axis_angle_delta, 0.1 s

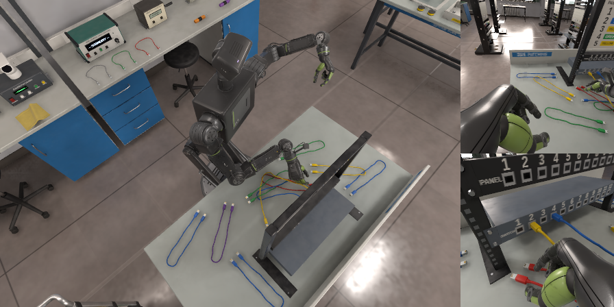R 501 -13 55, 59 24 -77, 38 -92 0, 15, tips 15 26 124, 15 68 125, 6 44 74, -10 40 66, -21 39 60. L 334 421 287, -11 -63 -77, -99 17 1, 14, tips 15 -27 125, 15 -67 126, 6 -44 74, -10 -40 66, -22 -39 59. Base. Camera 508 -659 1322, -30 40 -87, 85 52 -6

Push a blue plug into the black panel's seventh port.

right position: 0.9 0.0 -0.8; rotation: -0.60 -0.37 -0.71 0.4; gripper: 1.5; thumb: 0.0 0.0 0.0; index: 0.0 0.0 0.0; middle: 0.0 -0.1 0.0; ring: 0.0 0.0 0.0; little: 0.0 0.0 0.0
left position: 0.0 0.0 0.0; rotation: 0.87 -0.49 -0.05 0.1; thumb: 0.0 0.0 0.0; index: 0.0 0.0 0.0; middle: 0.0 0.0 -0.1; ring: 0.0 0.0 0.0; little: 0.0 0.0 0.0
base: 0.0 0.0 0.0
